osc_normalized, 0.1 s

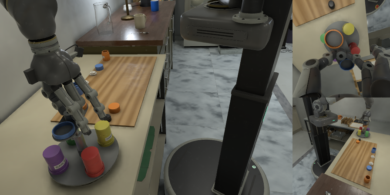R 271 580 203, 0 0 -100, -100 -8 0, 26, tips 0 -25 175, 30 95 176, 0 23 177, -30 94 176. Base. Camera -182 800 533, 52 -64 -56, -81 -58 -8

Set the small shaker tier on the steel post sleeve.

[0.000, 0.000, 0.000, 0.000, 0.000, 0.000, 0.86, 0.000, 0.000, 0.000, 0.000, 0.000, 0.000, 0.000, 0.000, 0.000, 0.000, 0.000, 0.000, 0.000, 0.000, 0.000]
